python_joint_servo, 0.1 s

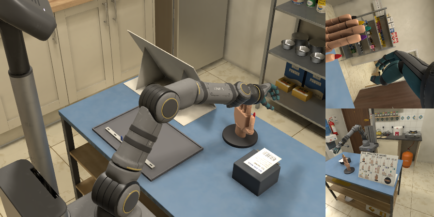R joints -13 36 -17 79 -46 -2 27, 720 -3 243, 52 -33 -79, 84 35 41, 29, tips 13 19 105, 20 60 105, 5 60 105. Torso joints 574. Base. Camera -349 -677 1111, 52 61 -59, 76 -65 0
arm.servo_j([-0.227, 0.630, -0.297, 1.383, -0.807, -0.041, 0.464])
arm.gripper.move(0.029)
arm.move_thumb(0.013, 0.019, 0.105)
arm.move_index(0.020, 0.060, 0.105)
arm.move_middle(0.005, 0.060, 0.105)
torso.move(0.574)
base.move(0.000, 0.000, 0.000)

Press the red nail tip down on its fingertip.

arm.servo_j([-0.148, 0.646, -0.127, 1.300, -0.733, 0.207, 0.492])
arm.move_thumb(0.013, 0.019, 0.104)
arm.move_index(0.020, 0.059, 0.105)
